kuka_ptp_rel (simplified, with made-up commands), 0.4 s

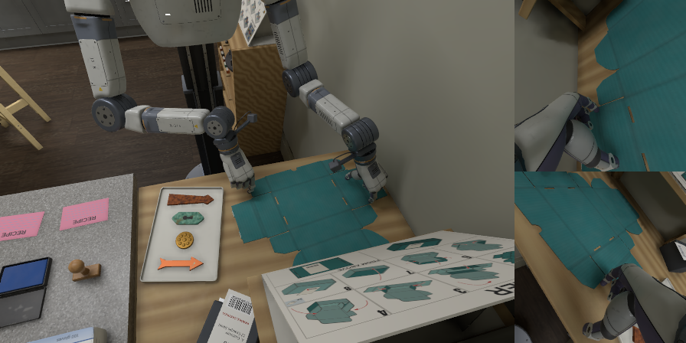R joints 24 9 -64 97 8 -78 42, 412 67 22, -16 -7 -99, 90 40 -17, 49, tips 15 3 125, 15 90 125, 6 44 74, -10 40 66, -21 39 60. L joints 14 16 8 85 -3 -79 14, 526 425 24, -26 9 -96, -87 -45 20, 57, tips 15 2 124, 15 -96 125, 6 -44 74, -10 -40 66, -21 -39 59. Torso joints 886. Base. Camera 899 -7 747, -57 15 -81, 23 97 2

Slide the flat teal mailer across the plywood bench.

R: PTP_REL {A1 -5.21, A2 -0.19, A3 -4.15, A4 5.91, A5 -6.26, A6 -3.79, A7 4.25}
R: GRIP(49.0)
L: PTP_REL {A1 -3.19, A2 0.02, A3 1.07, A4 3.92, A5 2.23, A6 -0.43, A7 -1.20}
L: GRIP(56.0)
